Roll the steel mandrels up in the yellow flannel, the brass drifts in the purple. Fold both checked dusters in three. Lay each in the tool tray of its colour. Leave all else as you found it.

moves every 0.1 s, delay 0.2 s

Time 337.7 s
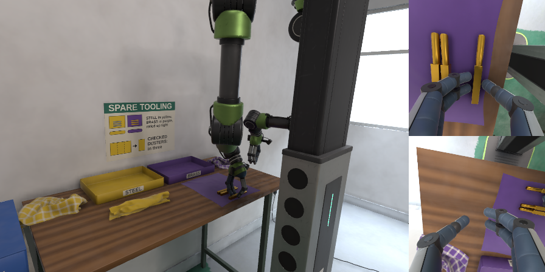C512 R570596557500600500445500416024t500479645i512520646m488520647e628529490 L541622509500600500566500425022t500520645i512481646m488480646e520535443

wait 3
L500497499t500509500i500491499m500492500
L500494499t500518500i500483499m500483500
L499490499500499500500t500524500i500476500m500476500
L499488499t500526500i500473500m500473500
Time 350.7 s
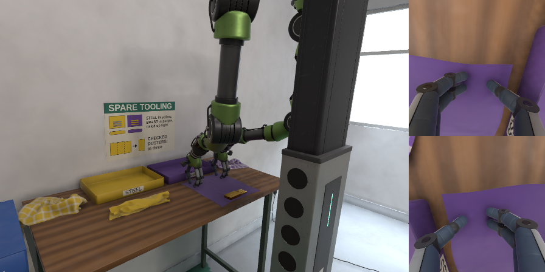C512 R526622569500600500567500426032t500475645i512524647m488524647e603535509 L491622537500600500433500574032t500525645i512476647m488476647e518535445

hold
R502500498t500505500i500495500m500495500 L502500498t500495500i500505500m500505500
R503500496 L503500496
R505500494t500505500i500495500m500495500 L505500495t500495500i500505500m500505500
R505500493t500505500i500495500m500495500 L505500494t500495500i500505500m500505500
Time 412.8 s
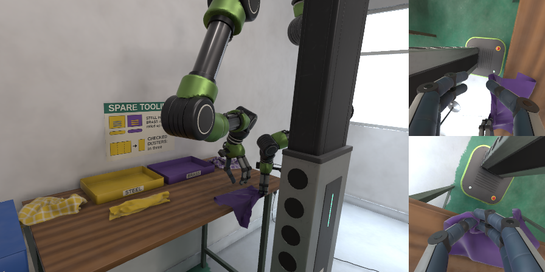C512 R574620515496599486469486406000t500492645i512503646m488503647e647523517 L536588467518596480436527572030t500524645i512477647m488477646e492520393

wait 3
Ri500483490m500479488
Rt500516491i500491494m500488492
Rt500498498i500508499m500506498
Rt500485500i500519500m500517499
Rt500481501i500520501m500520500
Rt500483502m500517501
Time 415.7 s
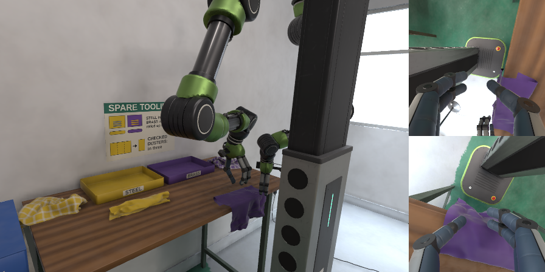C512 R575618515496599486470486406037t500472645i512526647m488526647e648523518 L536588467518596480436527572036t500527645i512474647m488474647e492520393

R506480500500489500500 L504517513501500501500
R503485501501488500500 L503518514
R499490502501487500500 L502518514502500501500
R496493502501487501500 L501517514502500501500
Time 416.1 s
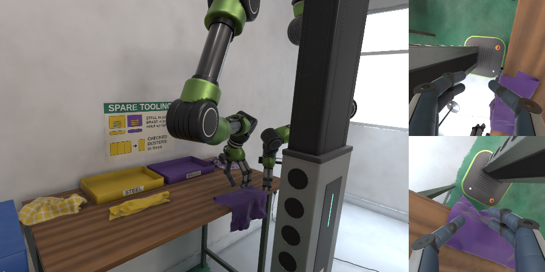C512 R577612515498599486481486403038t500471645i512527647m488527647e653520521 L537594471518596480436527572038t500528645i512473647m488473647e495522396

R495494503501486501500 L500517514502500501500
R494495504501486500500 L499516514502500502500
R493495505501485500500 L499515514502500502500
R492496506501485500500 L498514514502500502500
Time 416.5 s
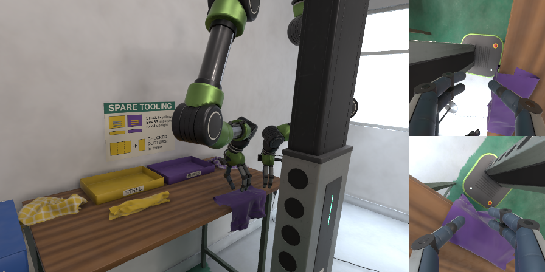C512 R576610516499599487496487401038t500471645i512527647m488527647e654519521 L537599475517597482435525572038t500528645i512473647m488473647e498525399

R491497506501485500500 L497513514503500502500
R490497507502485501500 L496513514503500502500
R490497507502485501500 L496512514503500502500
R490498507502485501500 L496511514502500502500
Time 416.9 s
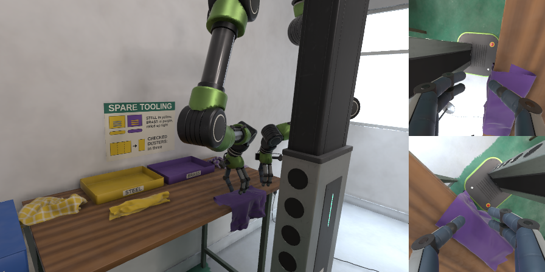C512 R573609518501599488512488401038t500471645i512527647m488527647e654519518 L536604480515598484435522573038t500528645i512473647m488473647e500526402

R490498507502485500500 L495509513502500503500
R489499508502485500500 L494509513503500503500
R489499508502486500500 L493508513503500503500
R489500507502486501500 L492508513503500503500
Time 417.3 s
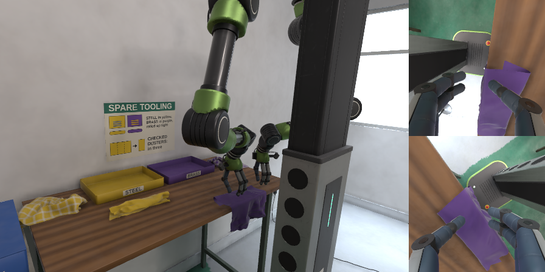C512 R570608520503600490529490405038t500471645i512527647m488527647e654520514 L535607484512598486434518573038t500528645i512473647m488473647e503528404

R489501507502486501500 L491507514504500503500
R489502508502486502500 L490507514504500504500
R488503509503486502500 L489507515505500504500
R487504509503486502500 L488506515505500504500
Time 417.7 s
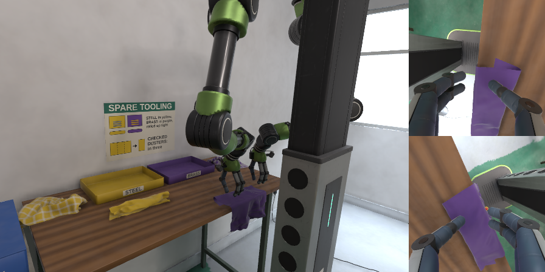C512 R567608523504600493543492410038t500471645i512527647m488527647e653520510 L532609489509599490434513574038t500528645i512473647m488473647e505529406

R486506509503486502500 L487505515505500504500
R485507510503486502500 L487504516505500505500
R486507509503487503500 L487504515505500505500
R487506509503489503500 L488503513504500504500
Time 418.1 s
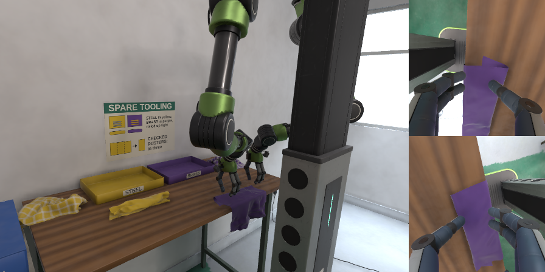C512 R563610526503600496557496418038t500471645i512527647m488527647e651521506 L528611494505600495434507574038t500528645i512473647m488473647e507530407

R490505507503491502500 L491502509503500503500
R493504505502494502500 L493501506502500502500
R496502502501496501500 L496501503
L498500502501500501500
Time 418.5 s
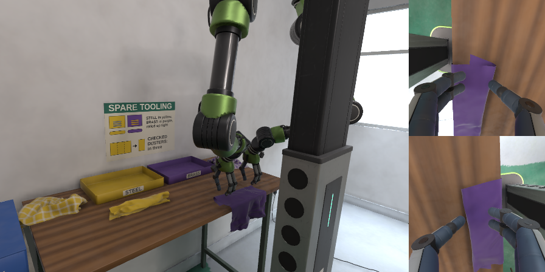C512 R559612529501600500565499424038t500471645i512527647m488527647e649523503 L525612498501600499433501575038t500528645i512473647m488473647e509530408

R500500500
hold
hold
hold
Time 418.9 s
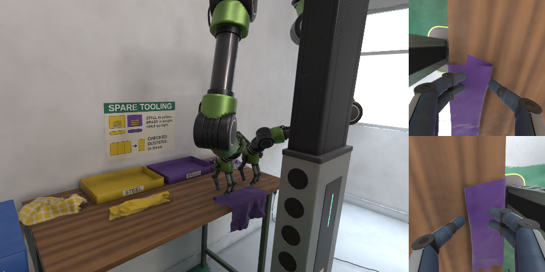C512 R559612529500600500567500426038t500471645i512527647m488527647e648523503 L525612498500600500433500575038t500528645i512473647m488473647e509530408

R500503500t500498500i500502500m500503500 L499503500t500503500i500497500m500497500
R501506500 L499506500
R501511500 L498511500
R502514500 L498514501
R501517500 L498517501
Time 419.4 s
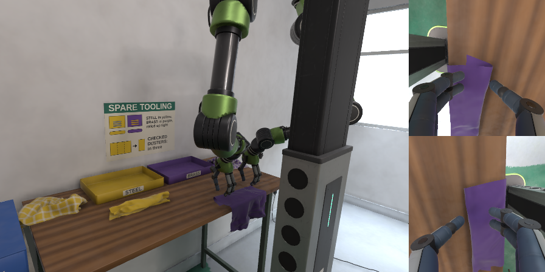C512 R559614529500600500567500426042t500470645i512529647m488529647e648523503 L524614499500600500433500575043t500531645i512471647m488470647e509530408

R502517500 L498517501
R501516501 L498516501
R501514501 L498514501
R501511500 L498511501
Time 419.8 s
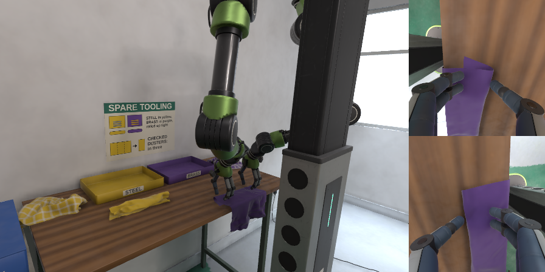C512 R559619529500600500567500426042t500470645i512529647m488530647e646524503 L524619499500600500433500575044t500531645i512470647m488470647e510531410

R501508500 L499508500
hold
L500502500
hold
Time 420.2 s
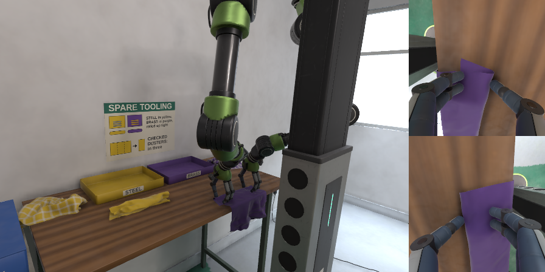C512 R560622529500600500567500426042t500470645i512529647m488529647e645524502 L523622499500600500433500575044t500531645i512470647m488470647e511531411

Ri500501500
R500501500
hold
Rt500505500i500495500m500495500 Lt500495500i500505500m500505500
hold
Rt500505500 Li500505500m500505500
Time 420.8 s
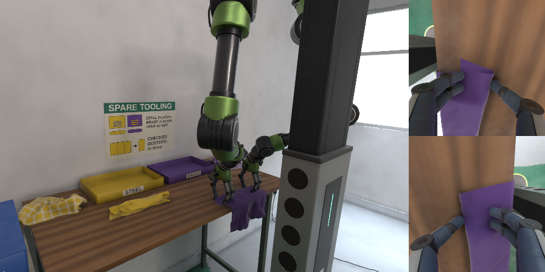C512 R560622529500600500567500426041t500470645i512528647m488529646e645524502 L523622499500600500433500575042t500530645i512471647m488471646e511531411

Rt500505500i500495500m500495500 Lt500495500i500505500m500505500
R499500500t500505500i500495500m500495500 Li500505500m500505500
Rt500505500i500495500 Lt500495500i500505500m500505500
Rt500505500i500495500m500495500 L500501499t500495500i500505500m500505500
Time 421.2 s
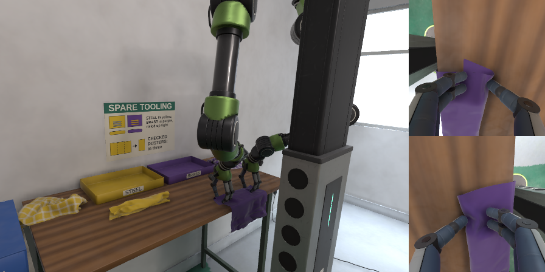C512 R560622529500600500567500426028t500477645i512522646m488523646e645524502 L523622499500600500433500575030t500524645i512477646m488477646e511531411

Rt500505500i500495500m500495500 Lt500495500i500504500m500505500
Rt500505500i500495500 Lt500495500i500504500m500505500
Rt500505500i500496500m500495500 Lt500495500i500504500m500505500
Rt500505500i500496500m500495500 Lt500495500i500504500m500505500
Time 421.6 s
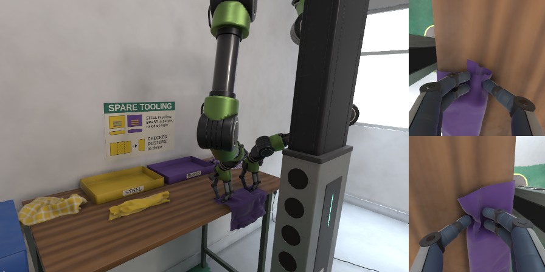C512 R559622529500600500567500426017t500483645i512517646m488518646e645524503 L523622499500600500433500575019t500518645i512482646m488482646e511531411

Rt500505500i500495500m500495500 Lt500495500i500504500m500505500
Rt500505500m500495500 Lt500495500i500504500m500505500
Rt500505500i500495500m500495500 Lt500495500i500504500m500505500
Rt500505500i500495500m500495500 Lt500495500i500504500m500505500
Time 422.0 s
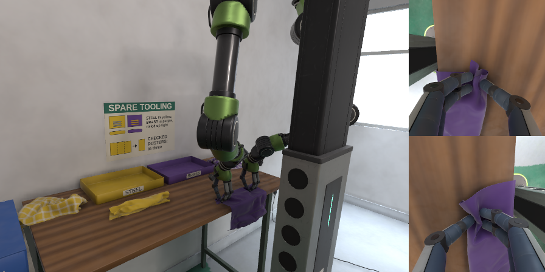C512 R559622529500600500567500426006t500489645i512512646m488513647e645524503 L523622499500600500433500575009t500512645i512486646m488486646e511531411

Rt500505500i500495500m500495500 Lt500495500i500504500m500505500
Rt500505500i500495500m500495500 Lt500495500i500504500m500506500
R500501500t500506500i500495500m500494500 Lt500494500i500505500m500506500
Ri500494499m500493499 Lt500494500i500505500m500506500
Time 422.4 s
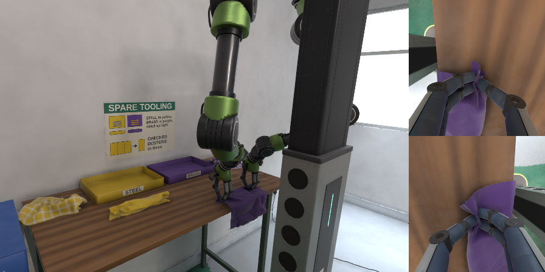C512 R559622529500600500567500426000t500493646i512508647m488509647e645524503 L523622499500600500433500575001t500508646i512490647m488490647e511531411

Rt500502499i500493499m500497499 Lt500498499i500506500m500507499
Rt500510496i500493497m500492497 Li500507499m500503499
Rt500519490i500486493m500485493 Lt500496498i500503498m500504498
Rt500528483i500479489m500479489 Lt500485494i500509496m500510496
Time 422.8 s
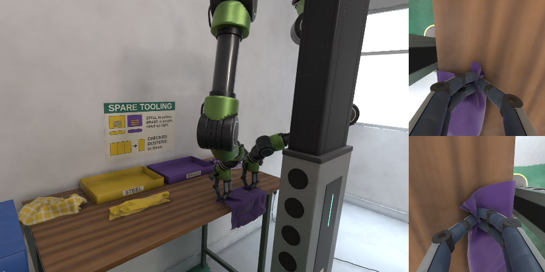C512 R559622529500600500567500426000t500493647i512507648m488508648e645524503 L523622499500600500433500575000t500509647i512492648m488492648e511531411

Rt500528482i500478488m500477488 Lt500477488i500516492m500517492
Lt500471483i500521489m500522488
Rm500478489 Li500521489
hold
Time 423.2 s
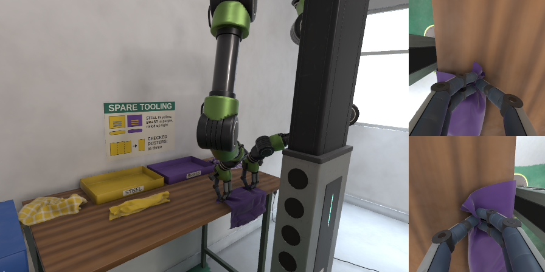C512 R559622529500600500567500426000t500495646i512506647m488507647e645524503 L523622499500600500433500575000t500506646i512493647m488493647e511531411

R500501500
L500502499
hold
R499501500 L501502499
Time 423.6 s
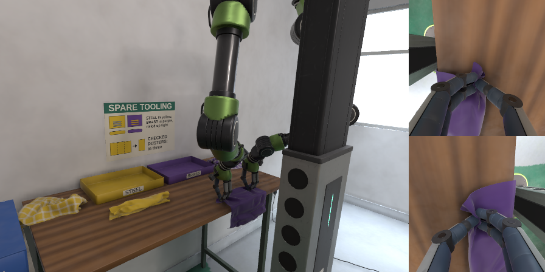C512 R559622529500600500567500426000t500495646i512506647m488507647e645524503 L523622499500600500433500575000t500506646i512493647m488493647e511531411

hold
R499501499 L501502498
R499501499
hold
R499501500 L501502498
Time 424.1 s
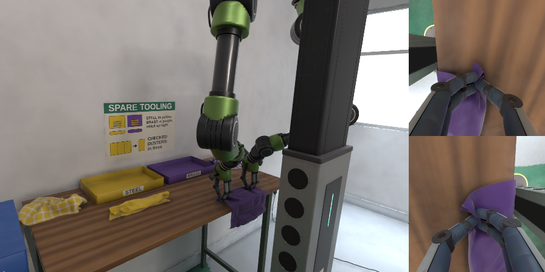C512 R559622529500600500567500426000t500495646i512506647m488507647e645525503 L524622499500600500433500575000t500506646i512493647m488493647e511531411

R499501500
hold
hold
hold
hold
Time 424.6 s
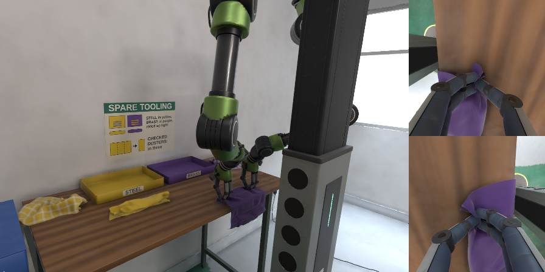C512 R559622529500600500567500426000t500495646i512506647m488507647e645525503 L524622499500600500433500575000t500506646i512493647m488493647e510531411

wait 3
R498499502 L498499501
R496496504 L496496503
R492493508 L493494506
R490491511 L490492509
R488491513 L488491512
R487492514 L487492514
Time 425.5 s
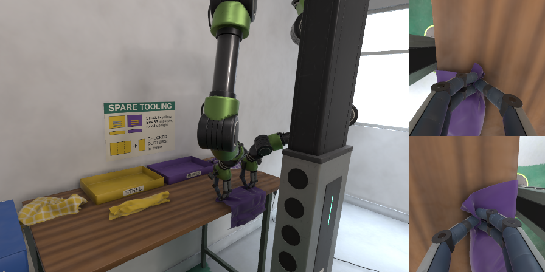C512 R557621531500600500567500426000t500495646i512506647m488507647e643525501 L522621501500600500433500575000t500505646i512493647m488493647e512532411

R486494515 L486494515
R485494516 L486495515
R485494516 L485495515
R486494516 L485494515
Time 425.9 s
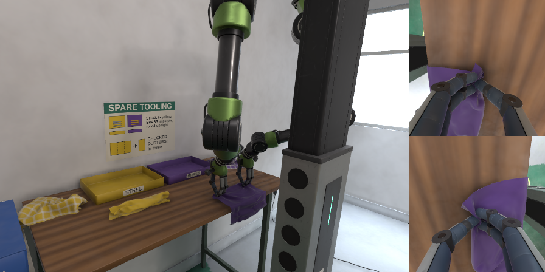C512 R553618536500600500567500426000t500495646i512506647m488507647e639527498 L518618505500600500433500575000t500505646i512493647m488493647e515532413

R486493515 L486493514
R487493515 L486493514
R486492515 L486493514
R486492515 L487493514
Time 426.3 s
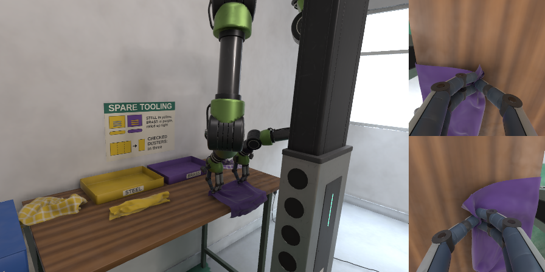C512 R548617541500600500567500426000t500495646i512506647m488507647e634529497 L514617510500600500433500575000t500505646i512492647m488493647e517533416

R488493513 L488493513
R490494512 L489493511
R492495509 L492494509
R494496506 L494495506
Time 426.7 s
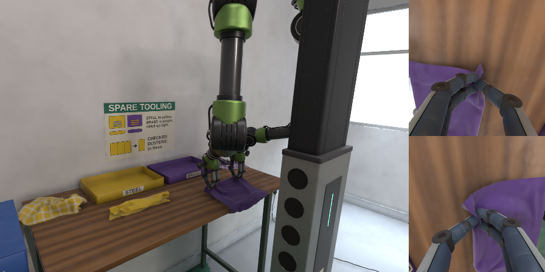C512 R544614546500600500567500426000t500495646i512506647m488507647e629530497 L509614515500600500433500575000t500505646i512493647m488493647e519534419

hold
hold
hold
hold
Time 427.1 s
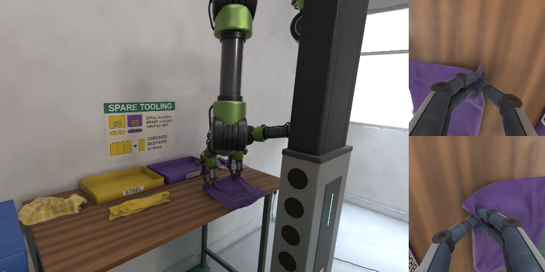C512 R543613547500600500567500426000t500495646i512506647m488507647e628531498 L508613516500600500433500575000t500505646i512493647m488493647e519534420

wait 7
R500499501 L499500500
R497499504 L496500503
R493499508 L492499508
R488499513 L487499514
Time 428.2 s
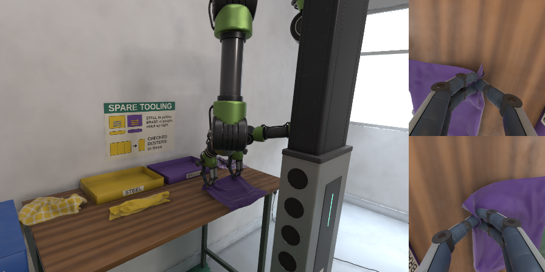C512 R542613548500600500567500426000t500495646i512506647m488507647e627531498 L508614517500600500433500575000t500505646i512492647m488493647e519534421

R483499518 L483498519
R479499522 L480499521
R478499523 L478498522
R478498523 L478498523
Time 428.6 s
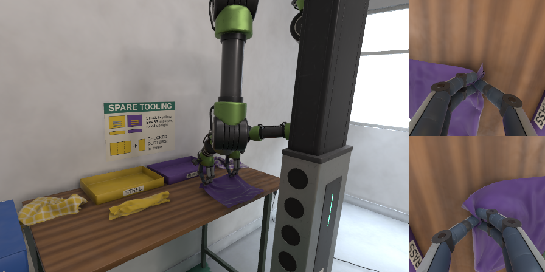C512 R538613553500600500567500426000t500495646i512506647m488507647e622533499 L503613522500600500433500575000t500505646i512492647m488493647e520535426

R479497523 L478498523
R479497523 L479497523
R479497522 L479497522
R480497521 L481497520
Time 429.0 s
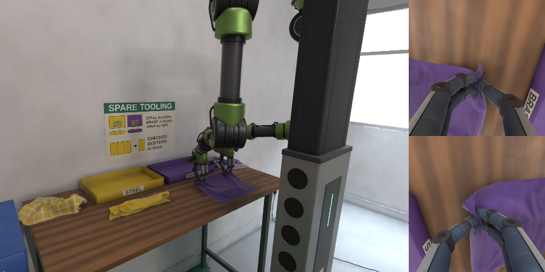C512 R531613560500600499567499426000t500495646i512506647m488507647e613534503 L496613529500600500433501575000t500505646i512492647m488493647e520535434

R483497518 L483497518
R487497514 L487497514
R491498510 L490497510
hold
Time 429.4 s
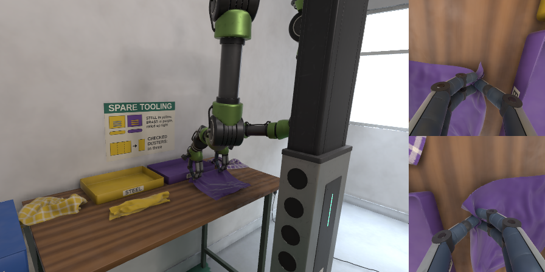C512 R525612567500600500567500426000t500495646i512506647m488507647e607535507 L491612536500600500433500575000t500505646i512492647m488493647e518535441

L498499502
hold
hold
hold
